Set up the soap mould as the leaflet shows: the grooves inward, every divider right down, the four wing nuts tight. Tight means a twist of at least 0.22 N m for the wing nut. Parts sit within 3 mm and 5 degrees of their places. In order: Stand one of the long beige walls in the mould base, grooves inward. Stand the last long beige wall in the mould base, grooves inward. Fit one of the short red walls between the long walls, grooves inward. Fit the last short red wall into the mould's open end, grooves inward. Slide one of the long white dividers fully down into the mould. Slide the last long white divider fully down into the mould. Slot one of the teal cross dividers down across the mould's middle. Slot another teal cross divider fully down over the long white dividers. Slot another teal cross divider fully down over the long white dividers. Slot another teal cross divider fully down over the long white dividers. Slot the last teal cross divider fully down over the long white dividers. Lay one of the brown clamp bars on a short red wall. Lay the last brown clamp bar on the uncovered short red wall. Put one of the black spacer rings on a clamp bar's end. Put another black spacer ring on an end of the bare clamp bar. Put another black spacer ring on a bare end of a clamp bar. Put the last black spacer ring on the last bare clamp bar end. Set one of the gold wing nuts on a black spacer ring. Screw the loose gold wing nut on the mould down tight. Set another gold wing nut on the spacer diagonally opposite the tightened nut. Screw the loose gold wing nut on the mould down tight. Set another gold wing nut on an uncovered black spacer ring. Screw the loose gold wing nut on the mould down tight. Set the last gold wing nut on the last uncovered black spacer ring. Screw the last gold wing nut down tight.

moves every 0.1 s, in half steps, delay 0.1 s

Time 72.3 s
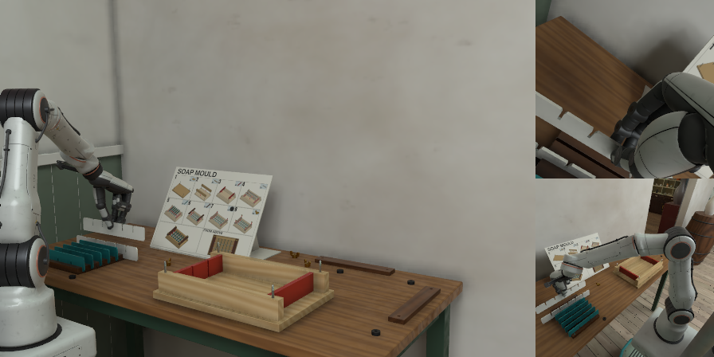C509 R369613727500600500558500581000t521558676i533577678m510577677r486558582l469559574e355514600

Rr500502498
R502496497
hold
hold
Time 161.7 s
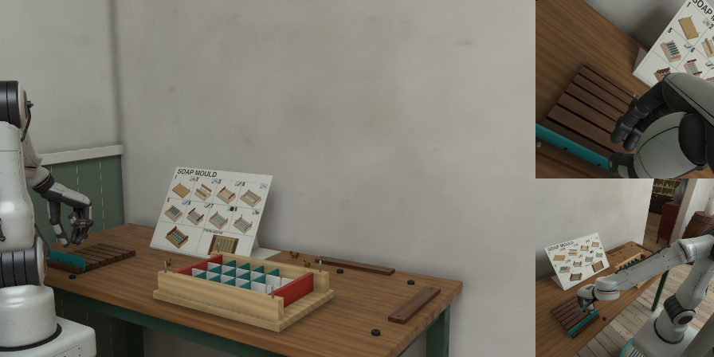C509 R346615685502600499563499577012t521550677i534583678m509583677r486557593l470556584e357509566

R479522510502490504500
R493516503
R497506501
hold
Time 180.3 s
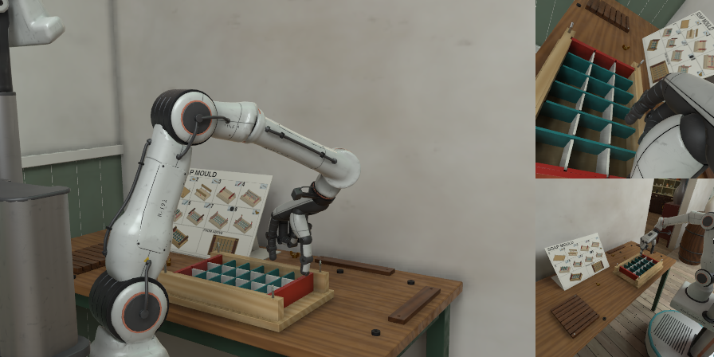C509 R511610604493600503442494581068t522504677i521625678m509562606r486557594l469556584e460515523

R545504512502538497500t500510500i500489498
R546506510502538497500t500509500i500488489
R544504509502540497500t500509495i501488482
R543504511500540496500t500509489i502491482
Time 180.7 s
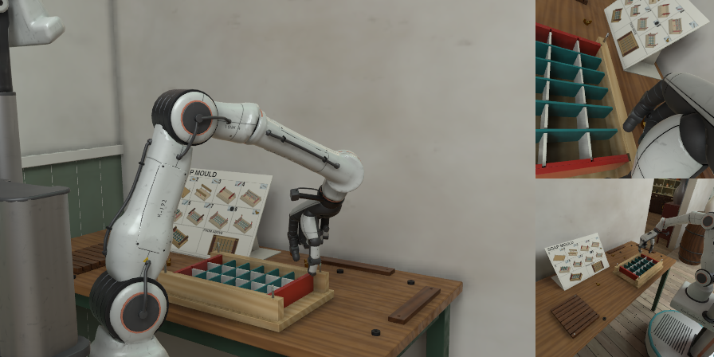C509 R521612607493600504467494594045t522518677i522607671m509562606r486557594l469556584e460515522

R543504511500538496500t501510483i501497491
R545506512502538497500t500505489i501499496
R545506512502538497500t501505489
R543504511500538496500t499502499i500498500
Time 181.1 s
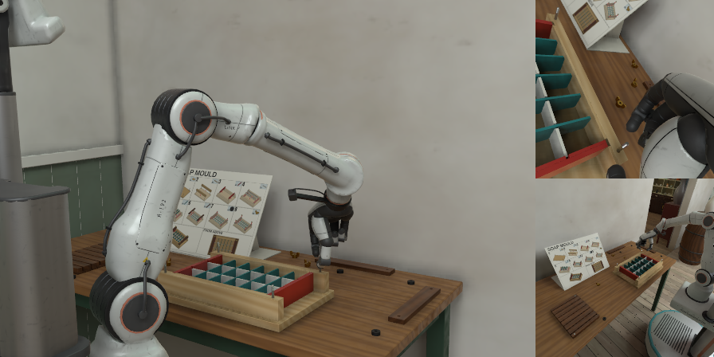C509 R531613610495600505496495600031t522529661i523602657m509562606r486557594l469556584e460515522

R542504513500538496500t500504499i500496499m500500497r500500497l501500498
R543504514500538496500t500501499i500500499m499500500r499500500l501500500
R543504514500538496500t501503497i500499499m500500499r500500499l501500499
R543504514500540496500t501499496i500503500m500500502r500500502l500500501
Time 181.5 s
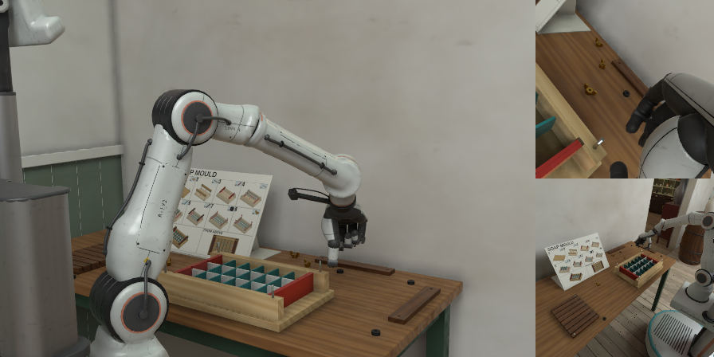C509 R541615614497600505524496597027t523533658i524600656m509562604r486557593l470556584e460515523

R545504512500538496500m500500501r500500501
R543504514499538497500
R543504514499538497500
R543504514500538496500
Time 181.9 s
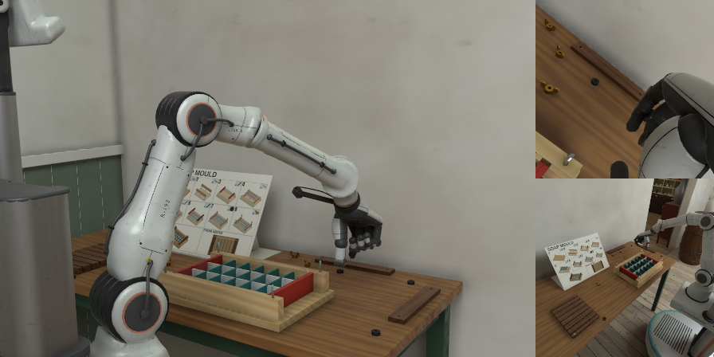C509 R551616617498600505552497586029t523532655i524602656m509562605r486557594l470556584e461516525

R543504514500538496500
R542504515499538497500
R542504515498538496500
R542506513498536496500
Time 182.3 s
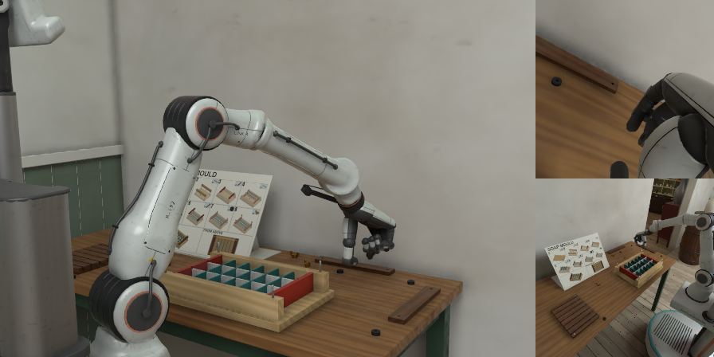C509 R561618620499600504574498567029t523532654i524602656m509562605r486557594l470556584e464518529

R541504510499536497500
R540506504499538497500
R538508501498538496500
R534508496498538496500
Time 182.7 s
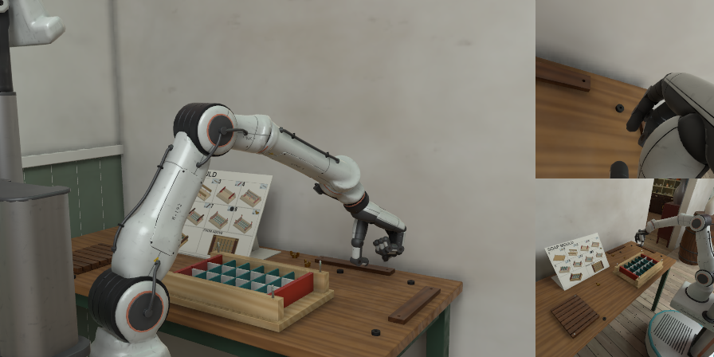C509 R571620621501600503591498540029t523532654i524602656m509562605r486557594l470556584e469523536

R533508490498538499500
R530510483498538499500
R527512480497538498500
R525514473497538498500
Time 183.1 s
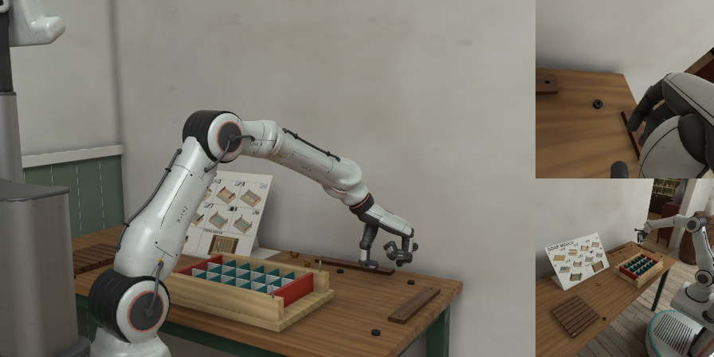C509 R577622619501600503599498516029t523532654i524602656m509562605r486557594l470556584e472526540

R522516466497538498500
R519514463498538499500
R518514461498538499500
R518516457497538501500
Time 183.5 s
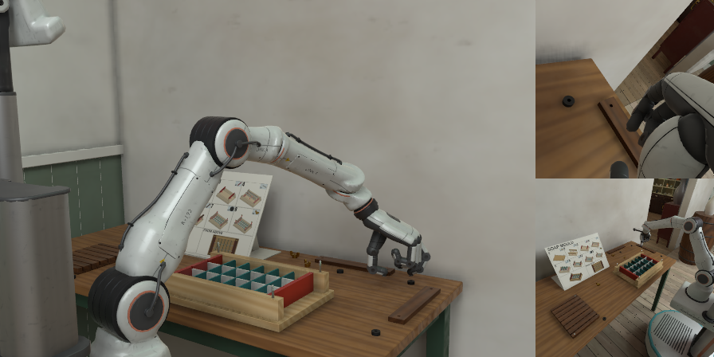C509 R583626611502600502599498483029t523532654i524602656m509562605r486557594l470556584e476530543

R518518457497538501500
R518516457496538500500
R516516460496538500500
R517514463497534501500
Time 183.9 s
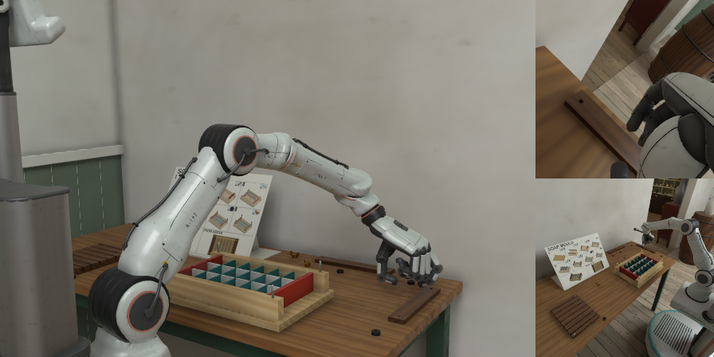C509 R586630603502600500591498459029t523532654i524602656m509562605r486557594l470556584e479533545

R514514467497530501500
R508518477497520501500
R503524488498512499500
R502516494
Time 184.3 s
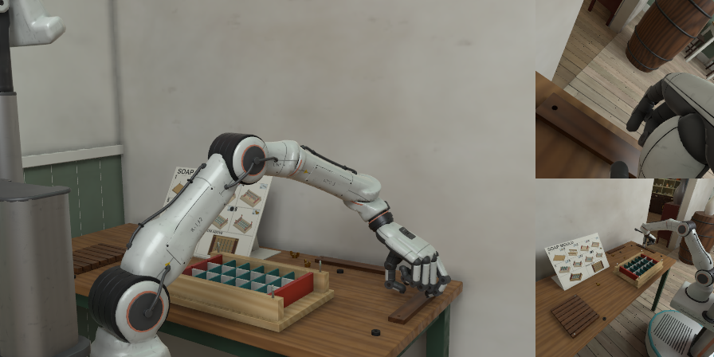C509 R589634597501600499582498443029t523532654i524602656m509562605r486557594l470556584e483538548

R499504497
hold
hold
R497508501
R497518501
